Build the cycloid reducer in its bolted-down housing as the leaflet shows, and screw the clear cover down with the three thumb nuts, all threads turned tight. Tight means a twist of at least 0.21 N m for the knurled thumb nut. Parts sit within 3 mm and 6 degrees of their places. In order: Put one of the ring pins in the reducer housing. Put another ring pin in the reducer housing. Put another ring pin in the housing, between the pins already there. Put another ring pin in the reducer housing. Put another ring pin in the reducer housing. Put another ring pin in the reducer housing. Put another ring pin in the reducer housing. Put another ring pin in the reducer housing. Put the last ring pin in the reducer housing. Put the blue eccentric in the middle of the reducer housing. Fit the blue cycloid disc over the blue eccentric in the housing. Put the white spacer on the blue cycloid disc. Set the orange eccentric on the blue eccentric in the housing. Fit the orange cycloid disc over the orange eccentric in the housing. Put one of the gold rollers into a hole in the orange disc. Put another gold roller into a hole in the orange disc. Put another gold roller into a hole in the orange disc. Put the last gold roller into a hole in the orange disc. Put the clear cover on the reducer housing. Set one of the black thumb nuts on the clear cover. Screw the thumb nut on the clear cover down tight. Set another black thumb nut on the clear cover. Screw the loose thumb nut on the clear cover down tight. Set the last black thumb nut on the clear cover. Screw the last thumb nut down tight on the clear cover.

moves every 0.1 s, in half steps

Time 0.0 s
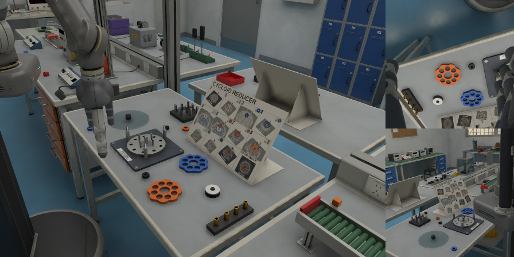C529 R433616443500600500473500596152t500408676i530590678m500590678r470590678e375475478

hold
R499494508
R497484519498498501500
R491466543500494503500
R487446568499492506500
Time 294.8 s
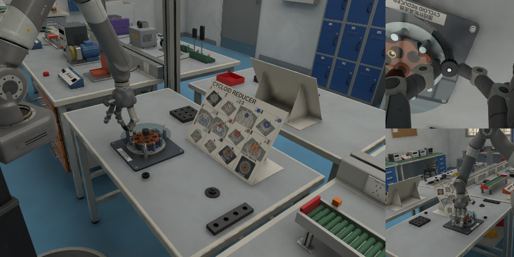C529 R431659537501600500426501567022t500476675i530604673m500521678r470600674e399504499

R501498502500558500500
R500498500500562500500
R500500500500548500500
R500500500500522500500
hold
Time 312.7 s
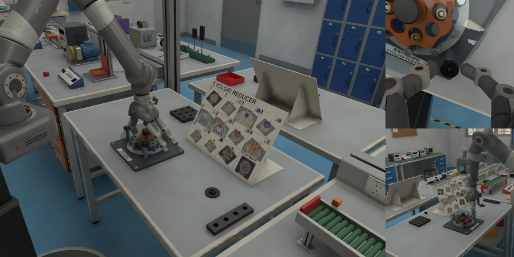C529 R455659503500600500593500463034t500470676i530620661m500527678r470621660e394512511

R500500500500386500500
R500500500500386500500t500502500m500498500
R500498500500386500500t500504500m500496500
R500498500500386500500t500504500r500501499e527484462
R500500500500398500500i500503497m500496499r500499500
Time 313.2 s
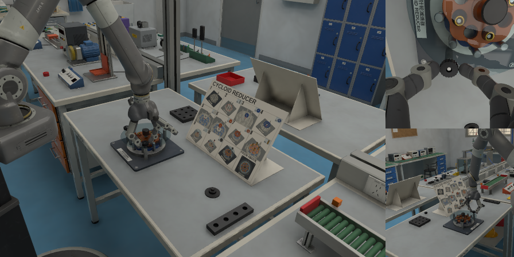C529 R455659504501600500575499566028t500473676i530621660m500524678r470624657e403505498

R501500502500416500500t500505498i500500499m500492497r500494505
R500500500500474500500t500510497i500496503m500486495r500493506
R500500500500542500500t500511496i500494505m500486495r500492506
R500500500498588501500t500511497i500494504m500486496r500492506
R500500500501610502500i500496503r500492506
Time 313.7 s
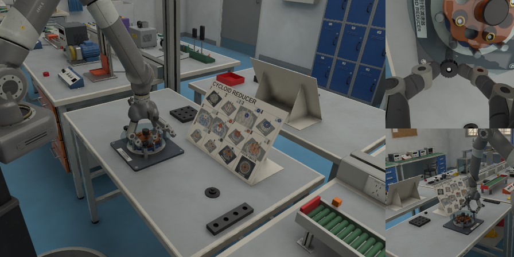C529 R455659504500600500587500550024t500474675i530611668m500521677r470614665e403506499

R500500500500616500500i500496502r500492505
R500500500500614500500t500510497i500495503m500487496r500492505e465524551
R500500500500614500500t500509497m500488496r500492505
R500500500500616500500t500508498i500494504m500490497r500492505
R500500500500616500500t500507498i500494503r500492504
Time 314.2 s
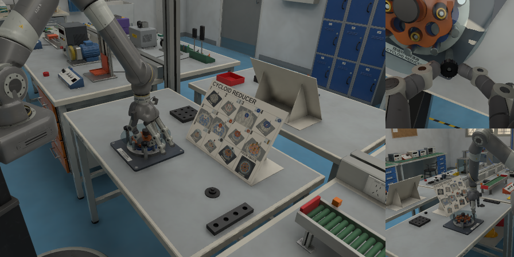C529 R455659503500600500583500444024t500474676i530605672m500522677r470602673e394512511

R500500500500614500500t500506498m500491497r500493503
R500502500500614500500m500492497r500495502
R500500500500614500500i500496502r500497502e464546550
R498500501500612500500t500506498i500495502m500492498r500498501
R498502501500610500500m500492498
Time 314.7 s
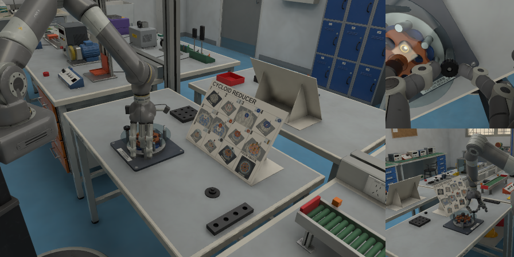C529 R455659503500600500489500401025t500475675i530597675m500522677r470595676e385523524

R500502500500602500500t500502499i500501500m500496499r500500499
R500500500500588500500t500499500i500504498m500499500r500501499
R500500500500556500500t500498500m500501500
R500502500500522500500t500497500m500502500r500501500
hold
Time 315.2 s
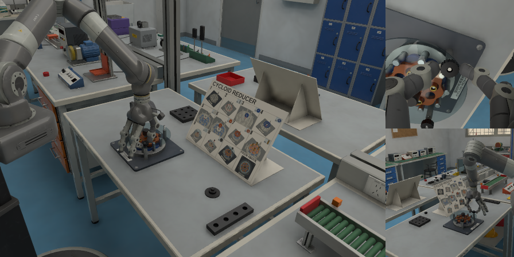C529 R455659503500600500438500421029t500472675i530600674m500525678r470596675e380531531

hold
R500500500500464500500
R500500500500428500500
R502498499500406500500i500507496m500501500r500508496
R502498499500396500500
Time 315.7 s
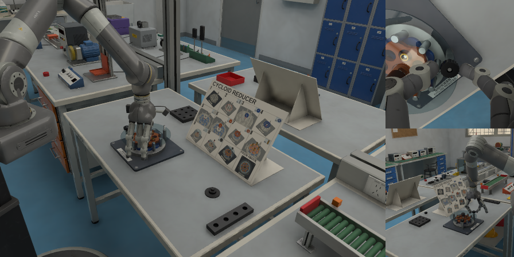C529 R455659503500600500490500401031t500471675i530603672m500525678r470600674e384525526

R500498500500390500500i500512493m500501500r500513493
R500500500500386500500t500499500i500513492m500502500r500515491e530460459
R500500500500386500500i500513491r500515490
R500500500500384500500i500510492r500513490
R500498500500384500500i500506495r500509493
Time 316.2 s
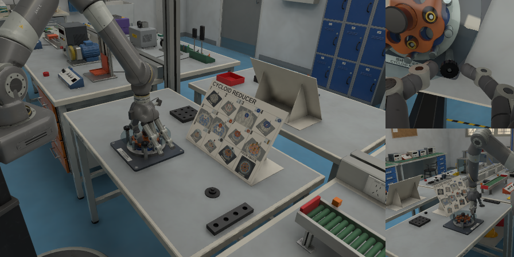C529 R455659503500600500584500446034t500470676i530619662m500527678r470620661e393514514

R500498500500386500500r500506495
R500500500500386500500i500505496
R500500500500386500500t500503500m500498500r500501499
R500498500501386502500t500504500m500496500e527482459
R500498500501388502500t500504500
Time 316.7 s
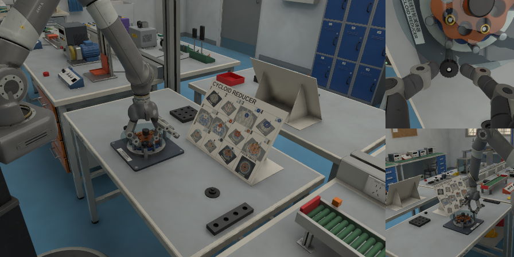C529 R455659503500600500586500551030t500472676i530624657m500525678r470624657e401507501

R500500500500400500500t500501500
R500500500500420500500t500504499i500497503m500494498r500496503
R500500500500478500500t500508497i500493506m500488496r500493506
R500500500500540500500t500511497i500493506m500485495r500492506
R500500500500580500500i500492506r500492506
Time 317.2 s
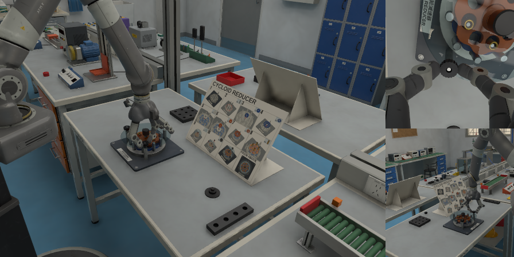C529 R455659503500600500573500569024t500474675i530618663m500522677r470617663e404505496

R500500500500596500500t500511497i500492506m500486495r500492506
R500500500500602500500i500492506r500492505
R500500500500602500500t500510497i500492505m500487496r500492505
R500500500500602500500t500509497i500492505m500488496r500492505e470524548
R500500500500602500500t500508498i500493504m500489497r500492505
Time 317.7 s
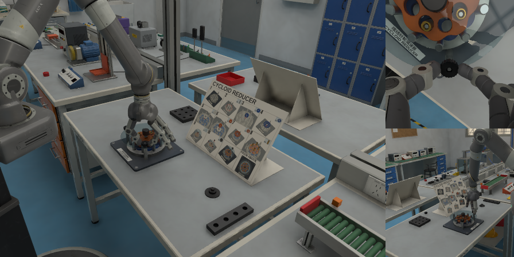C529 R455659503500600500598500478024t500475675i530606671m500522677r470605671e397510507

R500500500500600500500i500493504r500492505
R500500500500600500500i500494503m500490497r500492504
R500500500500600500500t500507498i500495502
R500500500500600500500t500506498i500496502m500491497
R499502498500600500500i500496502m500492498r500497501e468542545
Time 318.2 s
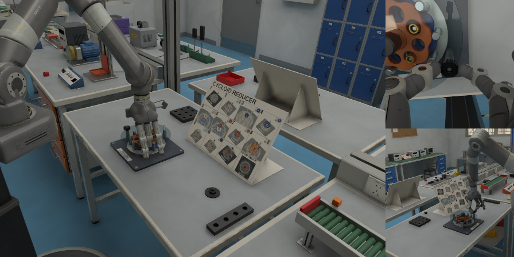C529 R455659503500600500537500407024t500475676i530598675m500522677r470596676e389518519

R500502500500602500500t500505498i500496502m500493498
R500500500500602500500
R500500500500600500500t500504499m500495499
R500502500500588500500t500501500i500501500m500498500
R500502500500574500500t500499500i500502499m500501500r500501500
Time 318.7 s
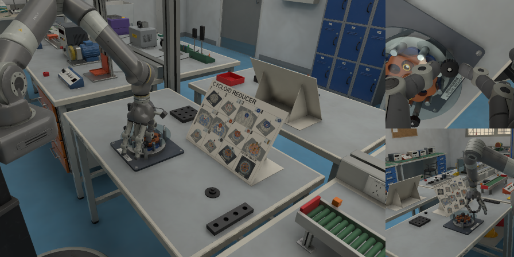C529 R455659503500600500449500414026t500474676i530596676m500523678r470594676e381529529

R500500500500544500500t500498500m500502500
R500500500500514500500t500497500m500502500
hold
hold
R499500498500470500500t500499500i500508496m500501500r500508496
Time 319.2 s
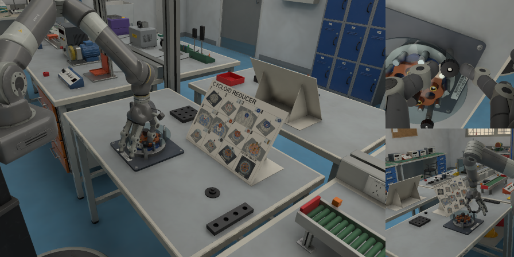C529 R455659503500600500441500419031t500471676i530597675m500526678r470596676e380532531

R499500498500438500500t500499500i500517490m500502500r500517491
R502500499500416500500i500516490r500517490
R502500499500404500500i500516489r500515490
R500500500500398500500i500513490r500511491
R500498500500398500500r500511491
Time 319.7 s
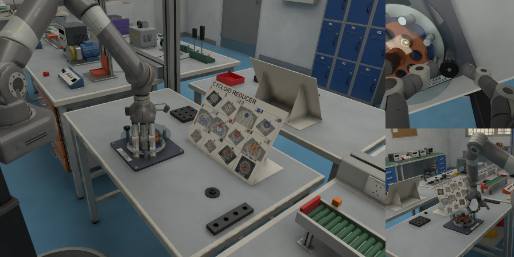C529 R455659503500600500523500403034t500470676i530620661m500527678r470618662e386522523

R500498500500398500500i500505495e526466464
R500500500500400500500i500503498r500505496
R500500500500400500500
R503498500500400500500
R503498500500400500500
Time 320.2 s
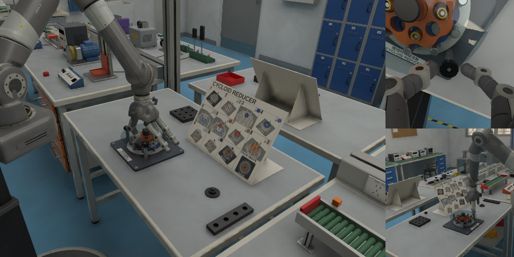C529 R455659503500600500593500464034t500470676i530625657m500527678r470625657e394512512

R500500500500400500500
R498500501500398500500
R500500500500400500500t500504500m500496500
R500500500500400500500t500502499m500496499r500499501
R500500500500402500500t500506498i500497503m500491497r500496504e520488466
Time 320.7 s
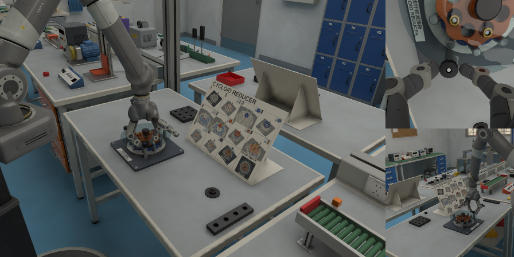C529 R455659504500600500582500558029t500472676i530624657m500524678r470624657e402506500

R499498498500412500500t500501500i500500499m500498500r500499500
R498498501500434500500t500505499i500498501m500493498r500499501
R500500500500490500500t500509498i500494505m500487496r500496503
R500500500500548500500t500511497i500492506m500484495r500494505
R500500500500582500500t500511497i500492506m500484495r500491507
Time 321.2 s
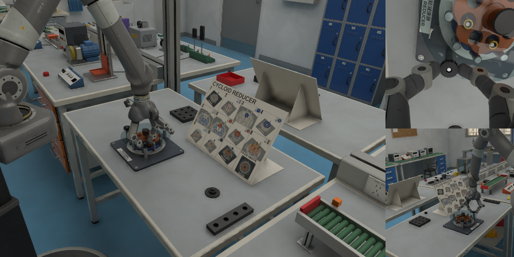C529 R455659503501600500574499567024t500474675i530617663m500522677r470617663e404505497

R500500500500596500500i500492506m500485495r500492506
R500500500501602502500t500509497i500492505m500487495r500493505
R500500500500602500500t500508497i500492505m500489496r500495504e472522547
R499500498500602500500t500507498i500492505m500490497r500495503
R499500498500602500500i500492505r500498501
